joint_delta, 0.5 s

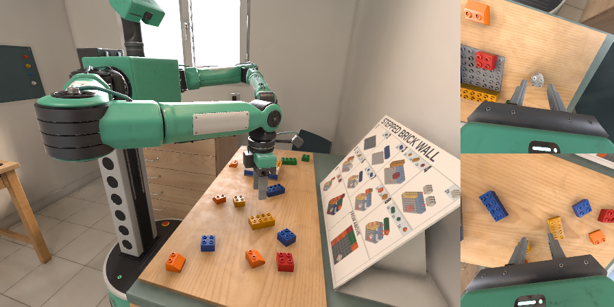R joints 86 49 -91 98 -93 86 24, 609 -268 84, 0 0 -100, 43 -90 0, 44. L joints 96 38 -108 107 90 -75 73, 552 154 61, 0 0 -100, -8 100 0, 44. Torso joints 628. Base. Camera 690 -795 406, -28 89 -37, 96 30 -1

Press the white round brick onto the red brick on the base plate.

R480529498452494479353501 B500500500
